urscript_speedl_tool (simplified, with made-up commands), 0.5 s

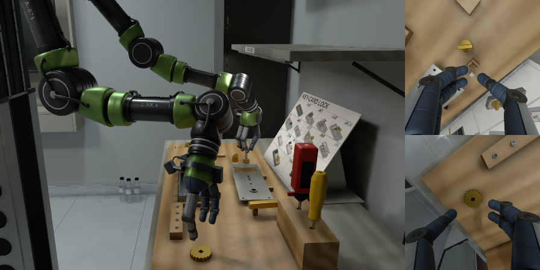R -5 372 640, 0 100 0, 41 0 91, 52, tips 0 -35 146, 12 34 147, -12 34 147. L 167 387 1210, -6 100 0, 76 5 65, 15, tips 0 17 145, 12 -16 147, -12 -15 147. Base. Camera 465, 0 27 96, 100 0 0

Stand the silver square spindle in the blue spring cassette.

right: speedl(in_tool([0.000, 0.000, 0.000, 0.00, 0.00, 0.00]), a=5)
right: rq_move(148)
right: set_thumb([0.000, 0.000, 0.000])
right: set_index([0.000, 0.000, 0.000])
right: set_middle([0.000, 0.000, 0.000])
left: speedl(in_tool([-0.002, 0.000, 0.005, 0.00, 0.00, 0.00]), a=5)
left: rq_move(224)
left: set_thumb([0.000, 0.000, 0.000])
left: set_index([0.000, 0.000, 0.000])
left: set_middle([0.000, 0.000, 0.000])
set_base([0.000, 0.000, 0.000])
